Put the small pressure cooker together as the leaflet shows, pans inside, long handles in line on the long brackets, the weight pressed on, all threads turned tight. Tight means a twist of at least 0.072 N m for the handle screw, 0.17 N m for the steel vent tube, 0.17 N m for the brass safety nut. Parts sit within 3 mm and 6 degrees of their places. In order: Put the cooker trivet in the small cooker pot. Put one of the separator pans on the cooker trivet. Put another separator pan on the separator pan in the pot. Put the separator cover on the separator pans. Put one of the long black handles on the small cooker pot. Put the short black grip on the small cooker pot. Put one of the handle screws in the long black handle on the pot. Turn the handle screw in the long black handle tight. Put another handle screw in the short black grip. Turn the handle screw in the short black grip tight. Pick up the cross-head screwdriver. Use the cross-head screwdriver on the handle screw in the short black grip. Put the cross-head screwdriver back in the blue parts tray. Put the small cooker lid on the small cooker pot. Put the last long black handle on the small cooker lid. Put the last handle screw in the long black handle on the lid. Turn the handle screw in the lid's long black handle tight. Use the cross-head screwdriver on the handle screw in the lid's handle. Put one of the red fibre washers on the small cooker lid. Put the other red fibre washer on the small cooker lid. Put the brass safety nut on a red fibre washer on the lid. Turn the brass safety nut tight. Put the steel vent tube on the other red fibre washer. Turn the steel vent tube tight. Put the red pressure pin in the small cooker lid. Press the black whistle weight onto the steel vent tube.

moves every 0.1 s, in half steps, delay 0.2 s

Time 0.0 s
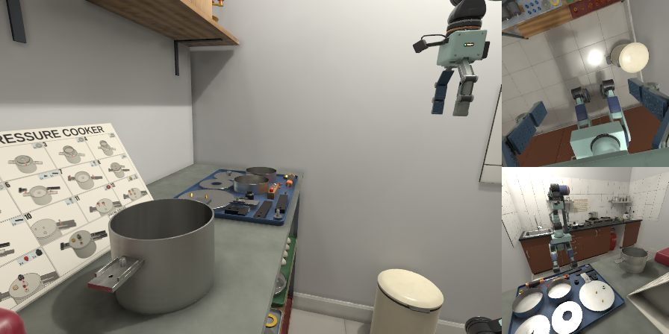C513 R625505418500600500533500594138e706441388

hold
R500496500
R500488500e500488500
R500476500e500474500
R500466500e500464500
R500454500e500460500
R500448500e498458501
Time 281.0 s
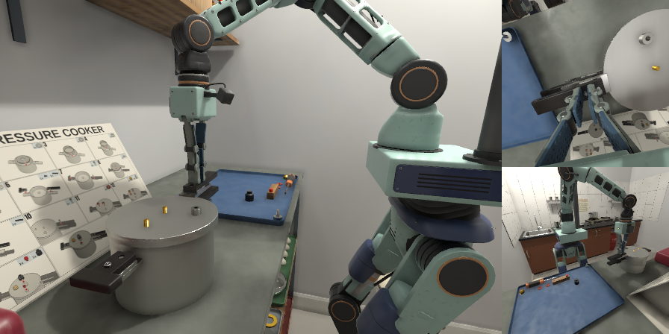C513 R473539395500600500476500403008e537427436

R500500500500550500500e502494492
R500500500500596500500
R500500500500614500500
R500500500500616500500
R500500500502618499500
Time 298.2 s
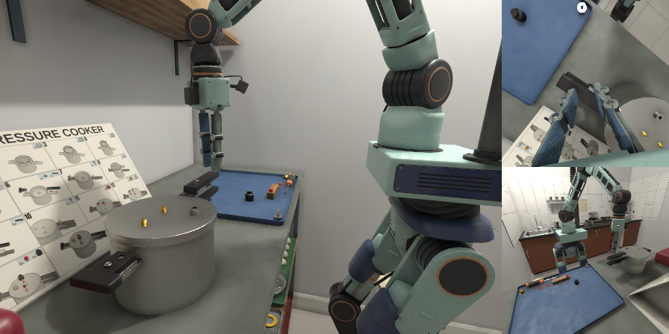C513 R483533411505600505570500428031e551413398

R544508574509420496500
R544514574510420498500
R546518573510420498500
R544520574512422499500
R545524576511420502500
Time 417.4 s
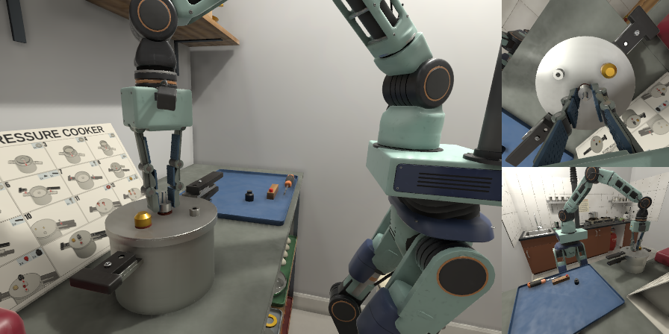C513 R464541363500600500414500449024e535428391

R500502500500614500500
R500502500500614500500
R500502500500612500500e511506463
R499502498500614500500
R499502498500616500500
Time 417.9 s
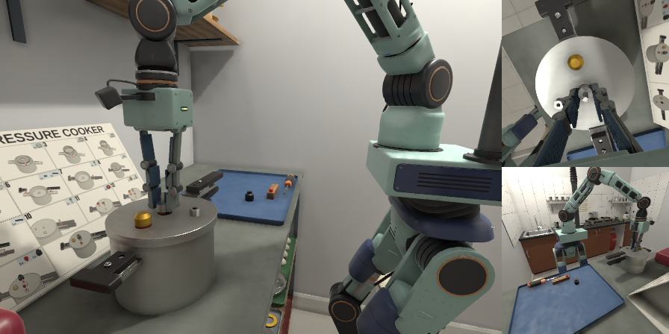C513 R464541363500600500415500553024e538428383

R500502500500614500500
R498502501500612500500
R498502501500614500500
R498502501500616500500
R500502500500616500500e511514463
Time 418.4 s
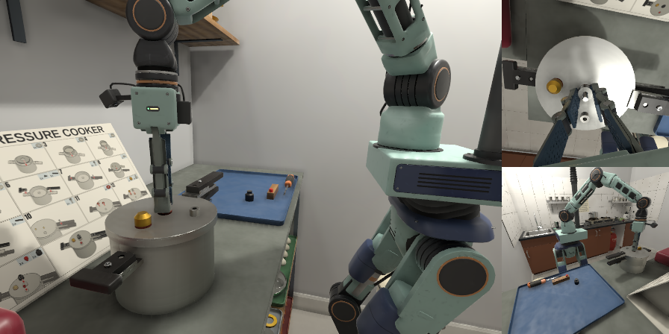C513 R464541363500600500508500600024e541430374

R500502500500616500500
R500502500500614500500
R500502500500614500500
R500502500500614500500
R500502500501616502500e512520465
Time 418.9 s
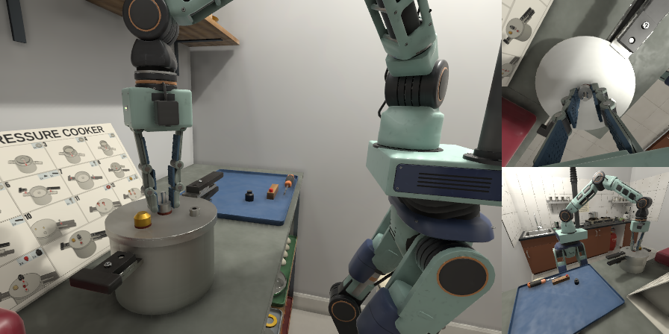C513 R464541363500600500592500539024e543434366

R500502500501614502500
R500502500501614502500
R498502501500616500500e509524467
R498502501501606502500
R500502500501566502500
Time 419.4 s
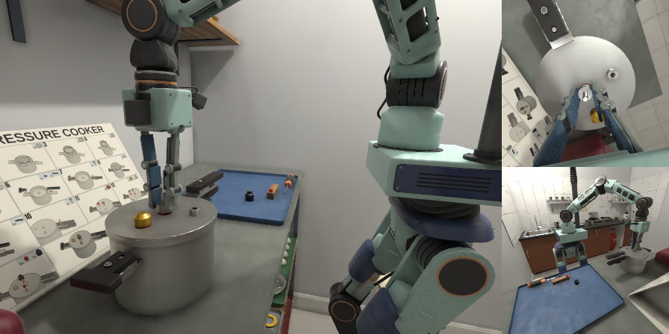C513 R464541363500600499577500436024e546439357

R500502500500524500500
hold
hold
R500502500500500500510
R500502500500500500509
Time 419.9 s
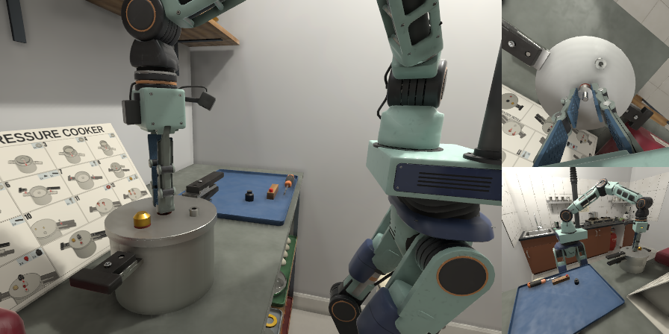C513 R464541363500600500554500416024e546441355

hold
hold
R500500500500490500500
R500500500500450500500
R500500500500408500500
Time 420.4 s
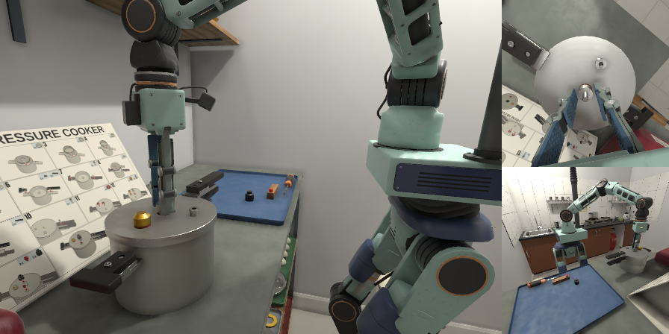C513 R464542363500600500557500418033e546441355

R501498502500390500500
R500498500500386500500e495482525
R500498500500384500500
R500500500500386500500
R500498500500386500500
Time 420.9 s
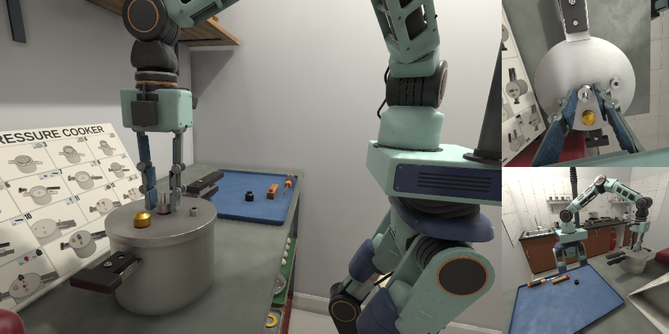C513 R464542363500600500600500503033e544436362

R500500500500386500500
R500500500500384500500
R500500500500388500500e491488526
R500498500500388500500
R500500500500386500500
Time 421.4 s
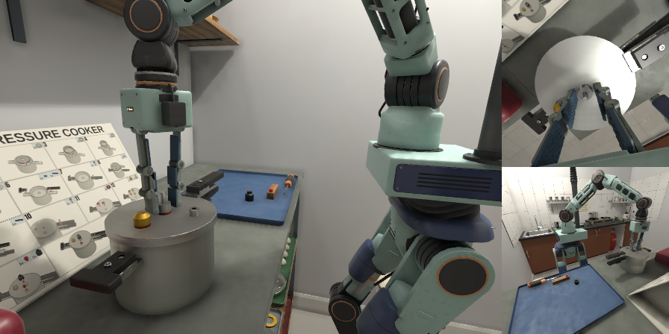C513 R464541363500600500544500590033e542431371

R500500500500384500500
R500500500500384500500
R500500500500388500500
R500500500500386500500e491496526
R500498500500388500500
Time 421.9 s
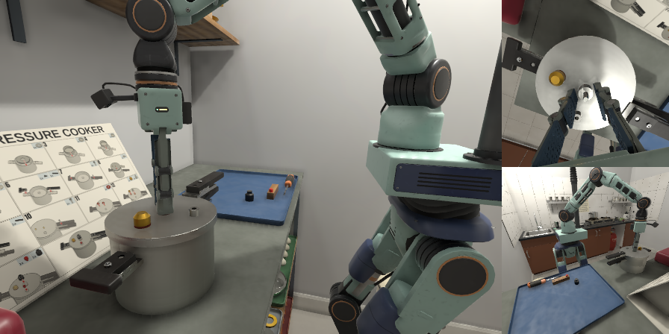C513 R464541363500600500440500580033e538428380

R502500499500384500500
R500500500500386500500
R500500500500386500500
R500500500500386500500
R500500500500388500500e491500526
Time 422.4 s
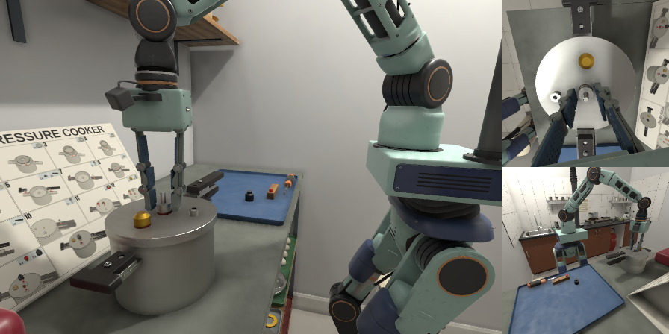C513 R464541363500600500401500483033e536428388

R500500500500384500500
R500500500500394500467
R500500500500434500500
R500500500500476500500
hold
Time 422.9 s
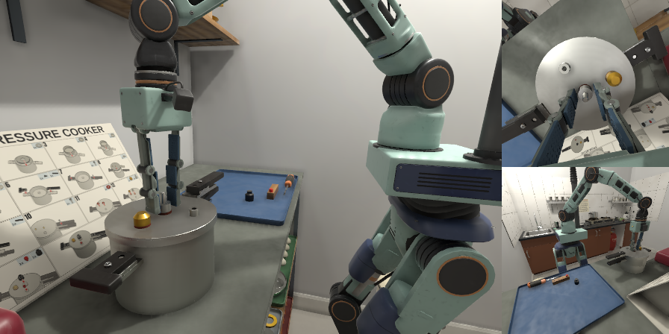C513 R464541363500600500455500411025e533428395

R502500499500508500500
R502502499500550500500
R500502500500592500500
R500502500500610500500
R500502500500614500500e514498464
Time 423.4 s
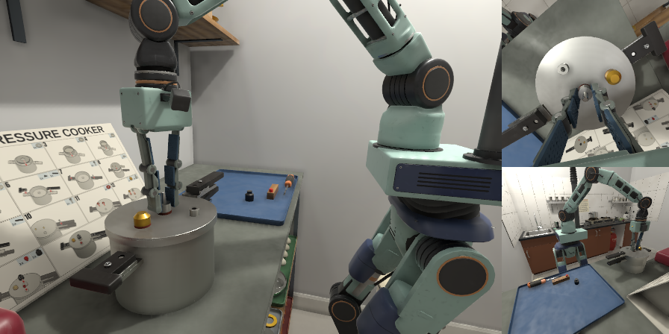C513 R464541363500600500420500440024e534428393

R500504500500612500500
R500504500500614500500
R500506500500612500500
R500506500500614500500
R500508500500614500500
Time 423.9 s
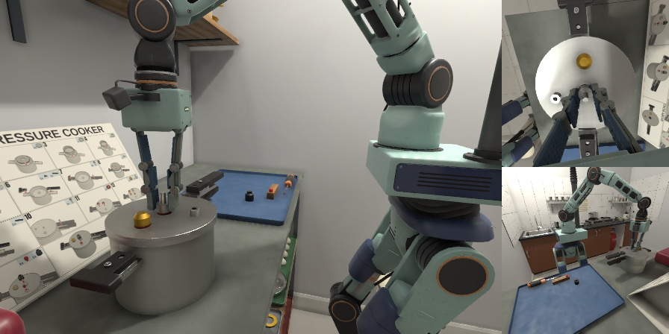C513 R464541363500600500405500532024e537428384

R500508500500608500500
R500508500502584499500e508510470
R500508500502562499500e506510474
R500508500500550500500e505508482
R500508500500548500500
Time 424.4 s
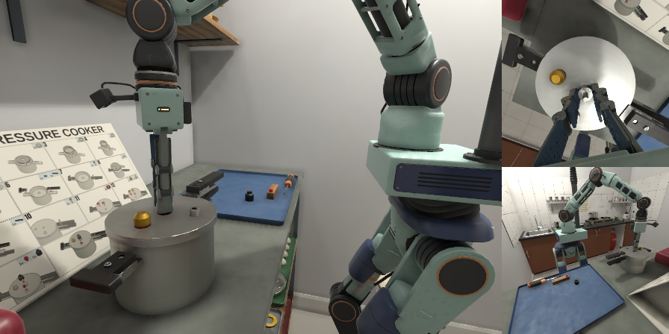C513 R464541363500600500468500595024e539429377

R500508500500548500500
R500508500500548500500
R500508500500548500500
R500508500500546500500
R502508499501528497500
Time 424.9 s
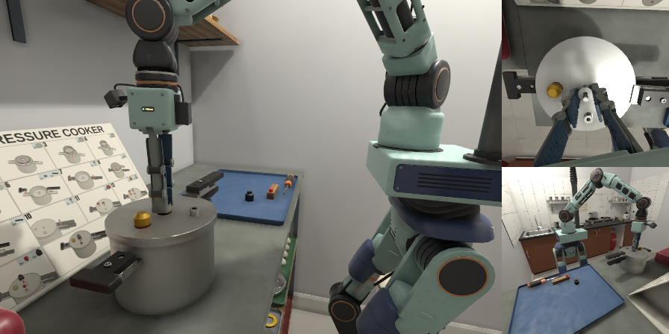C513 R464541363499600500513500599024e541430374

R502508499501510497500
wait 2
R502506499500500500500
R502502499
R502502499500498500500
R502500499500494500500
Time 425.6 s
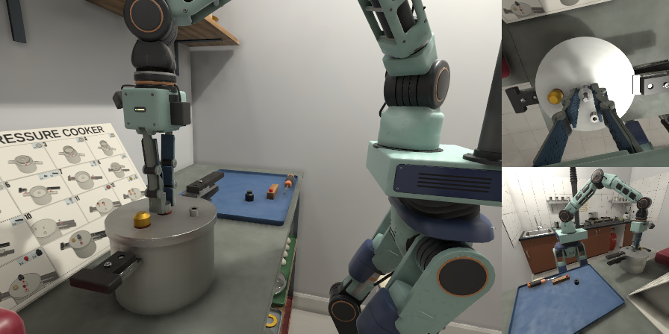C513 R464541363500600500521500598024e541431373

R501500497500490500500
R499500498500490500500
R499500498500492500500
R497500499500492500500
hold
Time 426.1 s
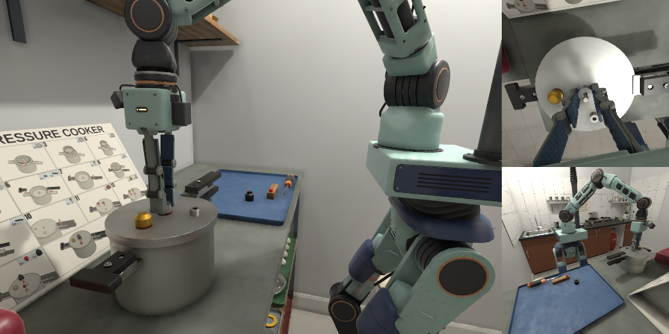C513 R464541363500600500515500599024e541431373

R498500501500496500500
R500500500
hold
hold
R500500500500500500510
R500500500500500500509
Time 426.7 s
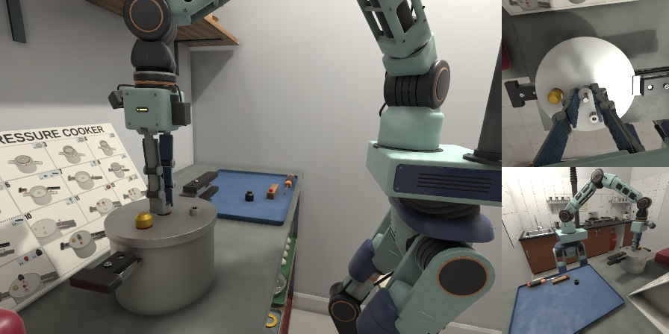C513 R464541363500600500512500599024e541431373

hold
hold
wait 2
R500490500
R500476500
R500458500
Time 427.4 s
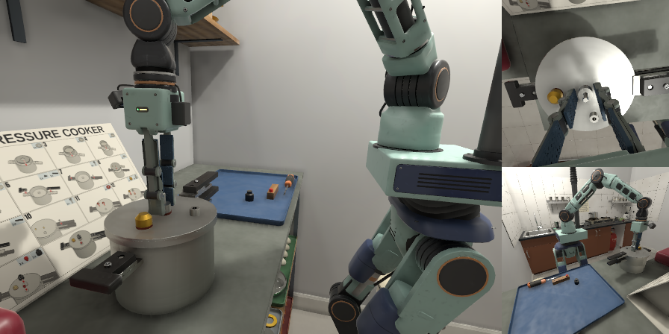C513 R464541363500600500512500599033e541430374

R505448507500500500490
R520456540
R537474574
R546490597e532456536
R552504603
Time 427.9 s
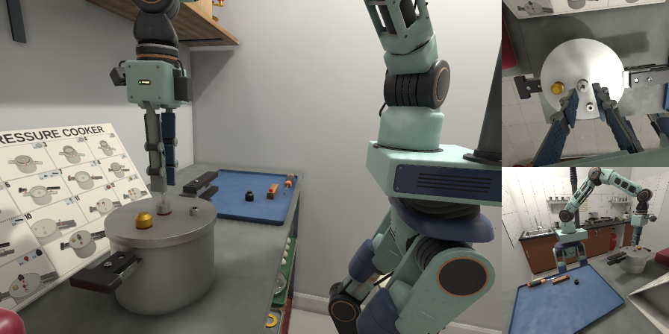C513 R468530371499600500512500599023e547422379

R555510603
R552512603
R551514606
R552516603
R551522601
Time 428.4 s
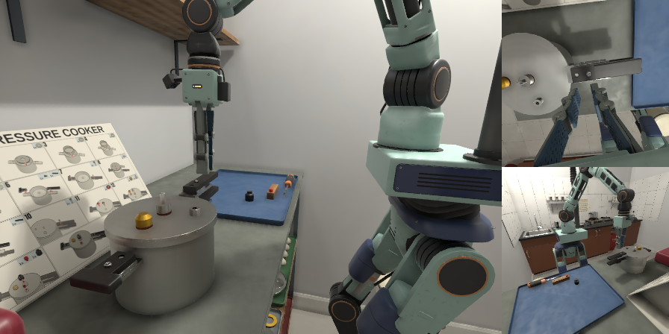C513 R482532396499600499512501599023e554412391

R551530601
R551536601
R551538598e489502530
R551540598e483504531
R550540597e481506540
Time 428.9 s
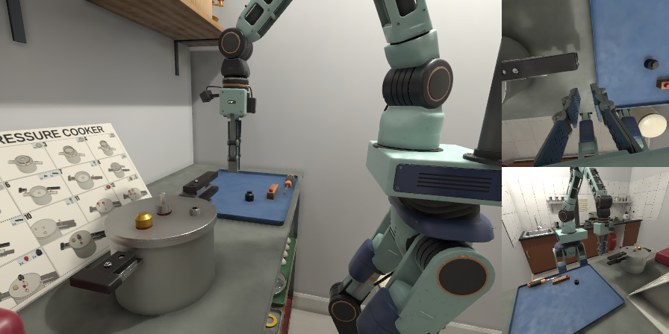C513 R496540424499600499512501599023e555410402

R550540599e480510548
R550538597502500499500
R551540598
R550540597
R548538593
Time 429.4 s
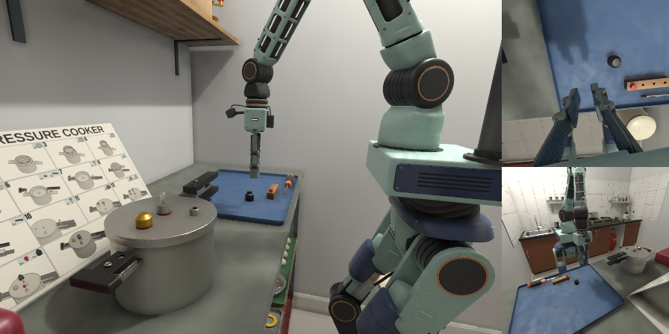C513 R510551450500600499512501599023e549413417

R544534584
R529530556
R515524529
R506514508
R501506502
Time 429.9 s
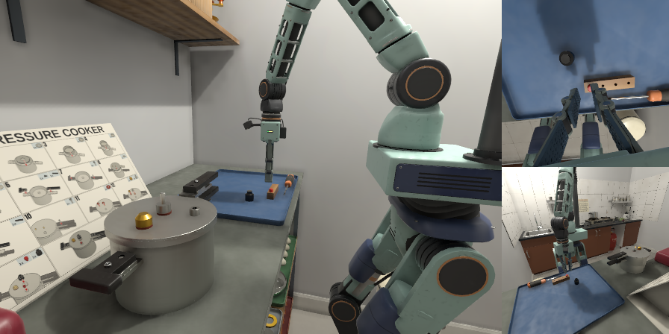C513 R521561471500600499512501599023e546418432

R500502500
hold
hold
R504510499
R509522499
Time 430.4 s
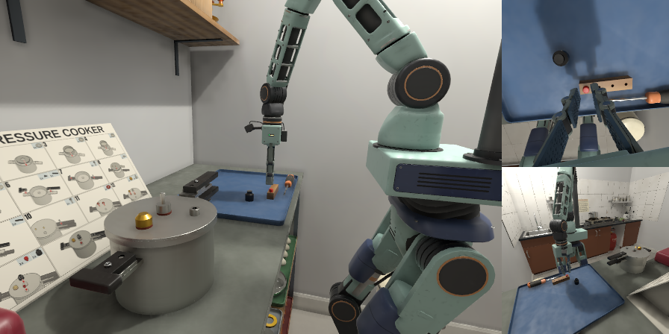C513 R521562472500600500512500599023e545418432

R509530499
R504530499
R502522499
R500510500
hold
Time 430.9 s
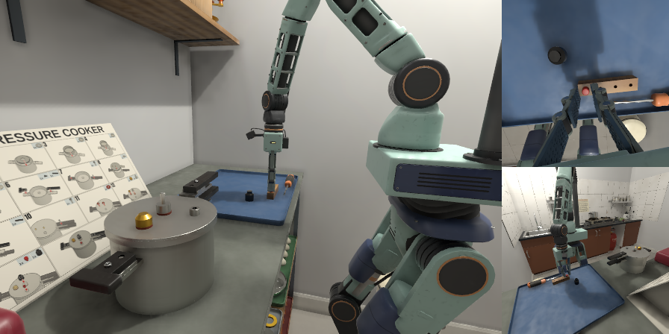C513 R523569472500600500512500599023e543421436

hold
R500500500500500500477
hold
hold
hold
hold
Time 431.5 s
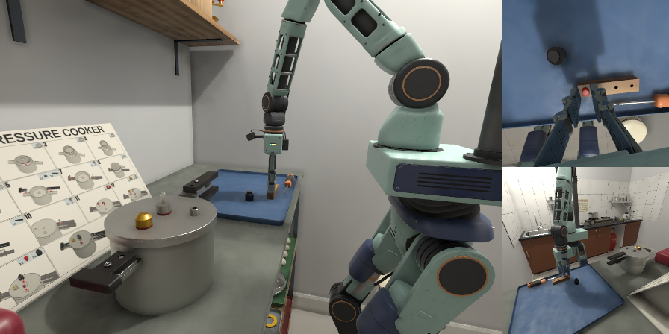C513 R523569471500600500512500599013e542422436

hold
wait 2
R500488500
R499476498
R495456489
R487444475
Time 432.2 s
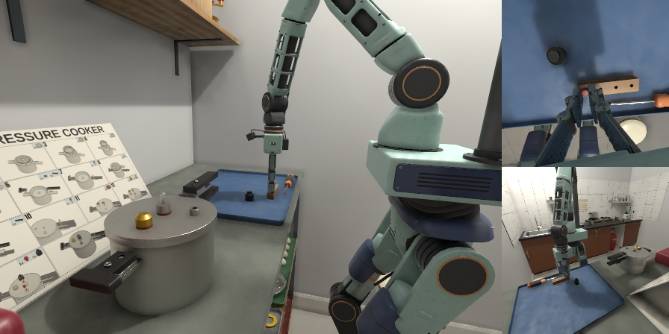C513 R523567471500600500512500599012e544420435

R472450439
R459466406e510480420
R455474393
R454472391
R453472394
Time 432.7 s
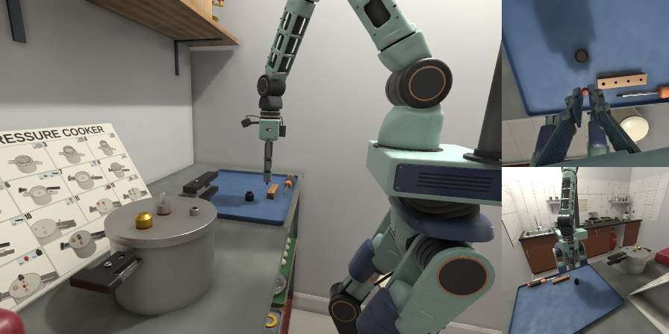C513 R516556456500600500512500599012e549413417

R453472394
R452472392
R455472393
R453474394
R453474394e508504448
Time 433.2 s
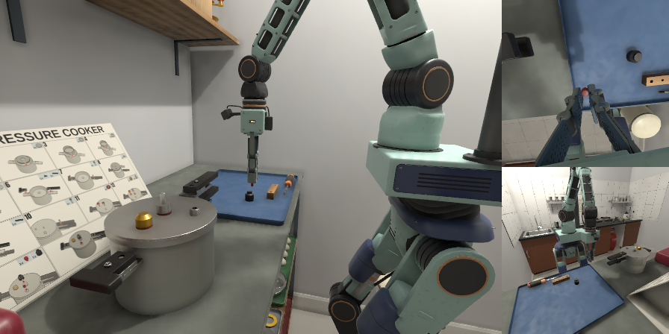C513 R503548427500600501512499599012e554411401

R455474393
R455472393
R454472395
R453472394
R454474391
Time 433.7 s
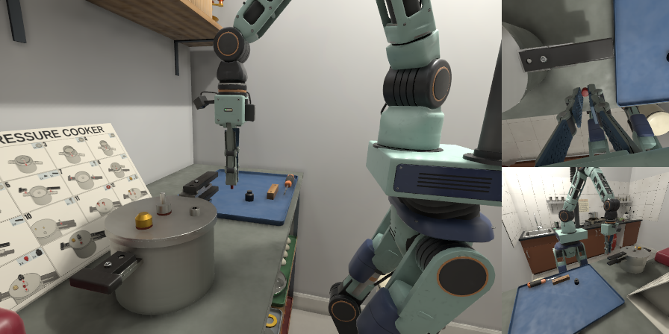C513 R490540398500600501512499599012e555413388

R455476393
R457476399
R459480406e489528459
R473494436
R486508466
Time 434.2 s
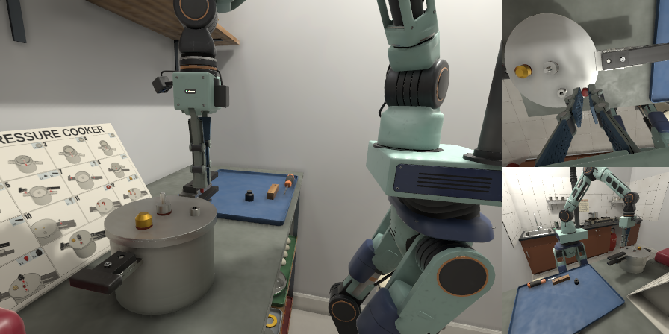C513 R477533369501600501512499599012e552420376

R494510487
hold
R500502500
hold
hold
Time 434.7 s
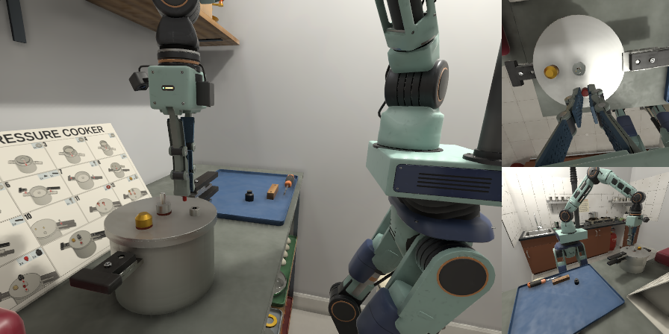C513 R474534362500600500512500599012e550422374

hold
R507502500
R514506500
R519508499
R519510499
R512508499
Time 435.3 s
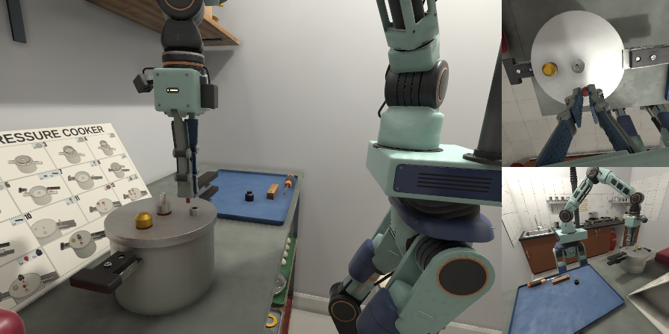C513 R477535362500600500512500599012e552421374

R506504498
hold
hold
hold
R500502500
R500506500
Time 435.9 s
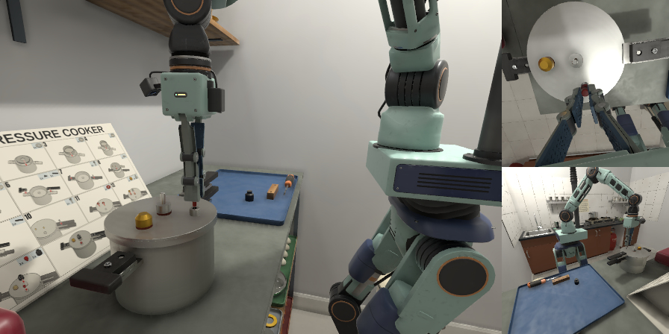C513 R478536361500600500512500599012e552421374

R501508502
R501510502
R500510500
R500510500
R500508500
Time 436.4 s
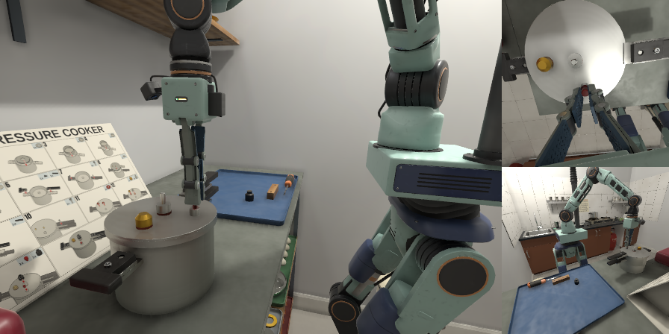C513 R478539362500600500512500599012e551422373

R500508500
R500506500
hold
hold
R500502500500500500510
hold
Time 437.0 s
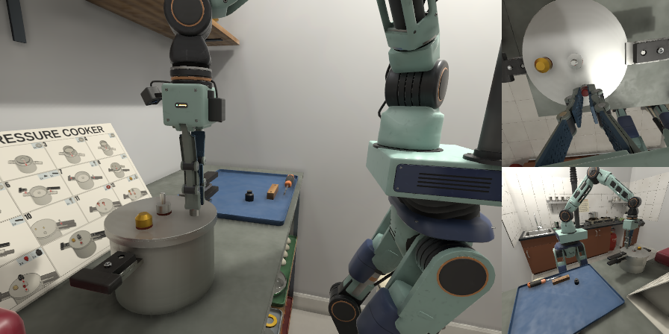C513 R478540361500600500512500599012e551422373

hold
hold
hold
hold
R500490500
R502478506500500500504
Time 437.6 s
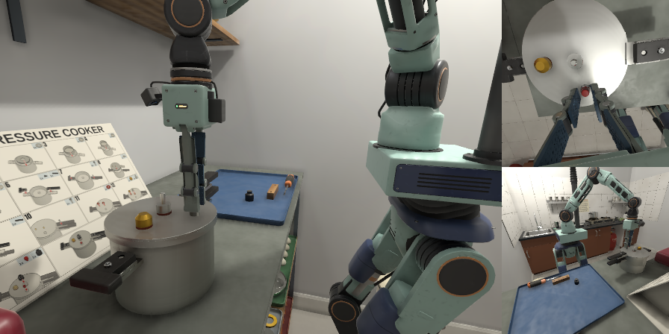C513 R478540361500600500512500599023e551422373

R507470531
R514472563
R518486590
R522504606
R524514612e505480538
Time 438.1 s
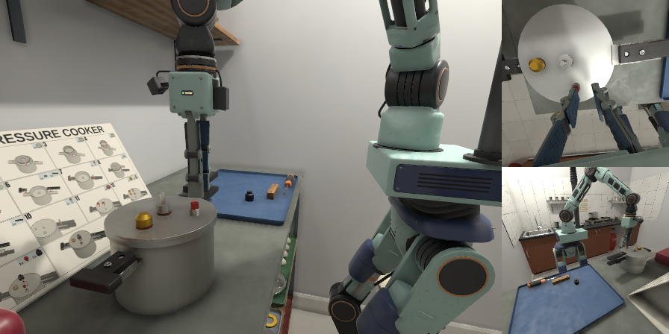C513 R481534371500600500512500599027e554416380

R527516613
R527518613
R526518611
R524518612
R524520612
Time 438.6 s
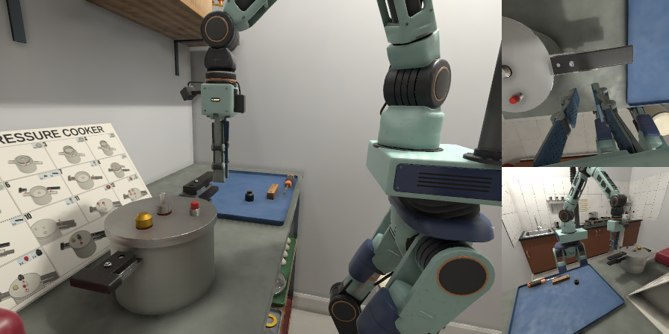C513 R488538401500600499512501599027e554412392

R526524611
R526530608e477508538
R524536605
R524542605
R524544605
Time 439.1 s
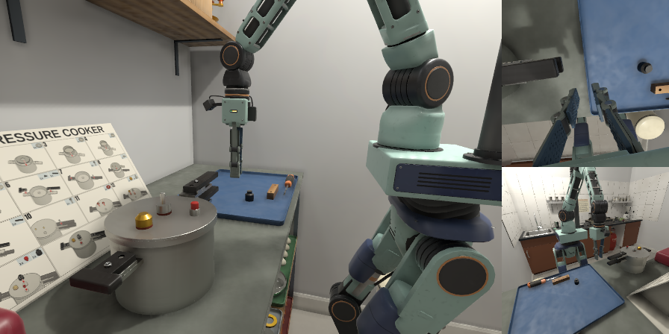C513 R495545431500600499512501599027e548413405

R525544602
R524542601
R522540592
R515534560
R508526529
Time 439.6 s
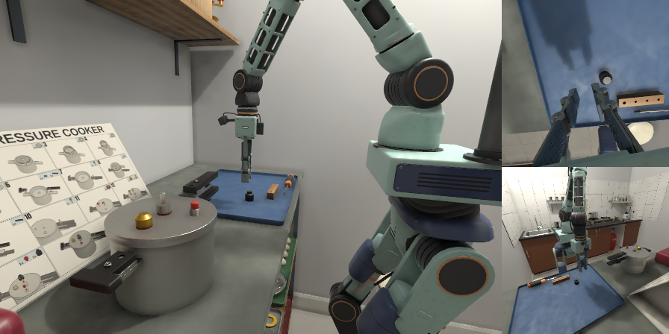C513 R502557460500600499512501599027e540420422

R501516509
hold
hold
R502500499
hold
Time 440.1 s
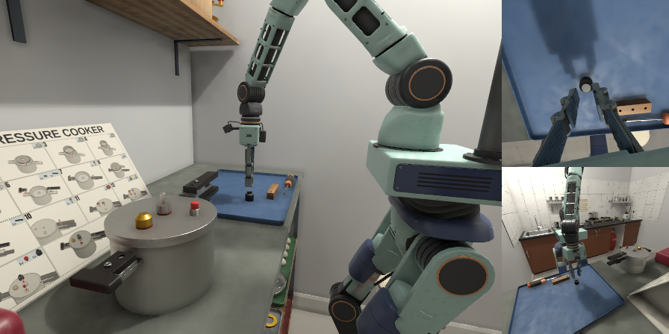C513 R503562466500600500512500599027e538422425

R500500500
R500502500
R501510502
R502520503e487514502
R501528502
R500530500
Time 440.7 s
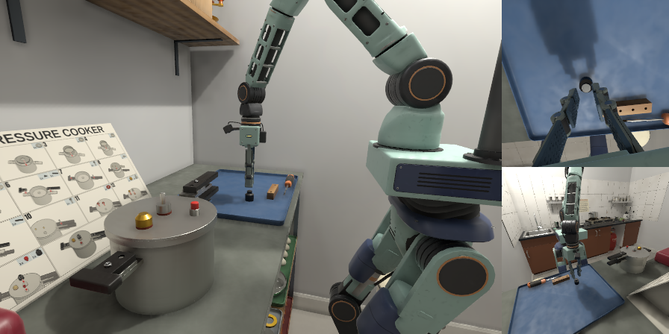C513 R504564466500600500512500599027e536424426

R500520500
R500508500
R500502500
hold
hold
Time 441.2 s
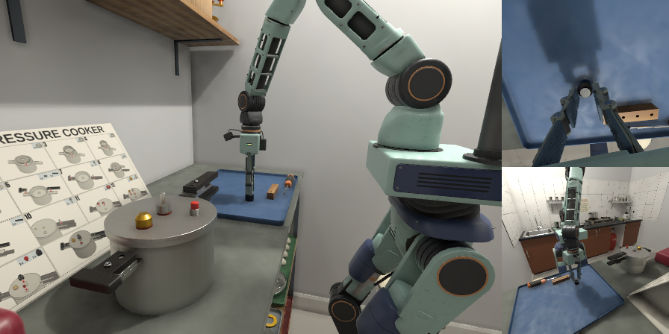C513 R504569466500600500512500599027e534427427

R500500500500500500473
hold
hold
hold
hold
hold
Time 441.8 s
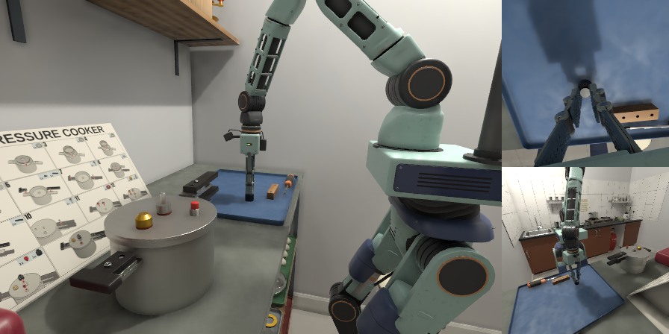C513 R504569466500600500512500599017e534427427

R500488500
R497472495
R487448475
R479428449500502500500
R469418427502504499500
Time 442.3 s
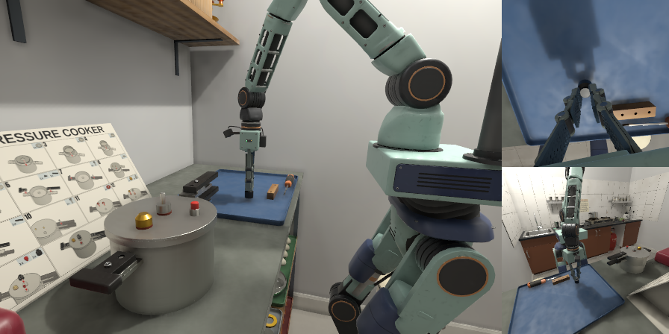C513 R503563464499600500512500599017e537423424

R462422414
R457422406499504498500
R458424408
R458422408500504500500
R459426406500504500500
